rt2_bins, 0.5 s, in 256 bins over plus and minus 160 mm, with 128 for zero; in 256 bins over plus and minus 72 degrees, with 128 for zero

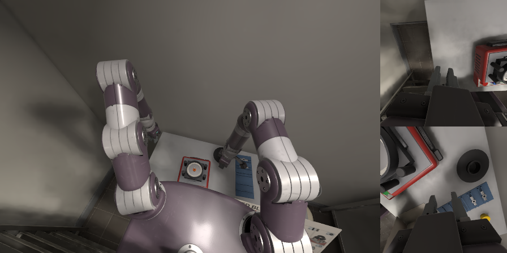R 370 -74 168, 0 3 -100, 95 -30 -1, 36. L 367 340 251, 0 0 -100, -24 -97 0, 17. Base. Camera 13 22 965, 57 16 -81, 28 -96 0

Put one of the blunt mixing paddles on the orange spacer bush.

0 173 45 77 126 129 154 156 128 128 128 128 128 128 208 128 128 128
